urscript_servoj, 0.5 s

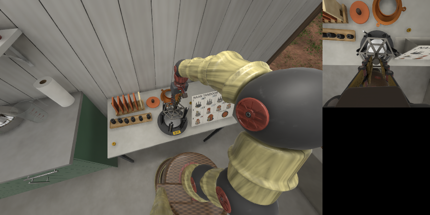R joints -12 -5 25 104 1 55 -8, 485 104 311, 0 1 -100, 34 -94 -1, 25. Torso joints 184. Base. Camera 45 195 922, 54 1 -84, 3 -100 0
servoj([-0.2173, -0.0794, 0.4366, 1.8232, 0.0104, 0.9567, -0.1317])
rq_move(208)
set_torso([0.184])
set_base([0.000, 0.000, 0.0000])

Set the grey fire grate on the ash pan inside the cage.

servoj([-0.2188, -0.0698, 0.4543, 1.8337, 0.0094, 0.9198, -0.1386])
rq_move(230)
